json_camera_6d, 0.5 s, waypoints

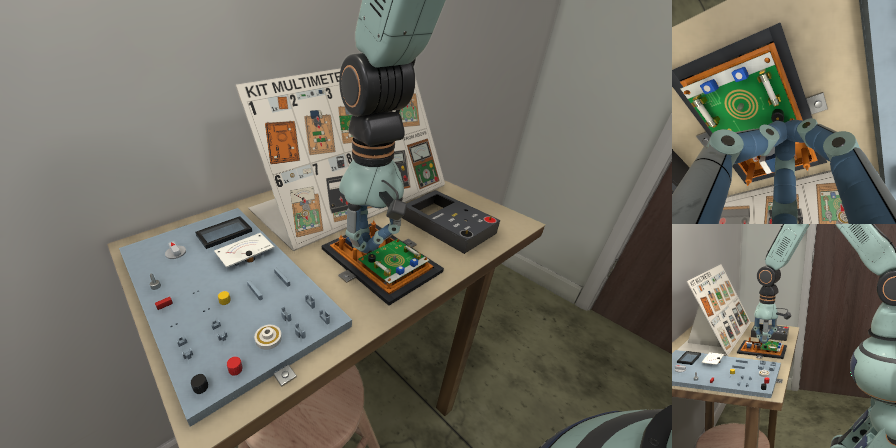R 54 31 590, 1 83 55, -97 -12 21, 0, tips 0 -4 145, 5 5 147, -5 4 147. Camera 399, -1 -83 -55
{"arm": {"position": [0.054, 0.031, 0.590], "rotation": [-0.239, 0.538, -0.808, -0.971, -0.121, 0.207], "gripper": 0.000, "thumb": [0.000, -0.004, 0.145], "index": [0.005, 0.005, 0.147], "middle": [-0.005, 0.004, 0.147]}}

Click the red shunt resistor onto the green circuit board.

{"arm": {"position": [-0.131, 0.061, 0.549], "rotation": [-0.597, 0.450, -0.665, -0.802, -0.323, 0.502], "gripper": 0.025, "thumb": [0.000, -0.019, 0.147], "index": [0.017, 0.010, 0.147], "middle": [-0.018, 0.011, 0.147]}}
